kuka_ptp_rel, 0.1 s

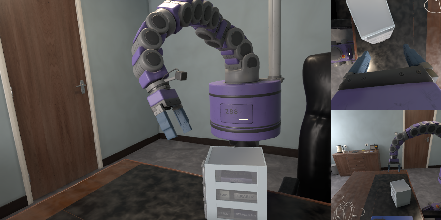R joints 38 20 -18 13 48 23 59, 658 -41 237, 8 45 -89, 99 3 11, 94. Torso joints 168. Camera 1249 264 430, -85 -50 -19, -49 87 -8

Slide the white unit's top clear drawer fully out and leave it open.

PTP_REL {A1 -0.06, A2 0.95, A3 -0.33, A4 -1.43, A5 -4.45, A6 1.19, A7 2.15}
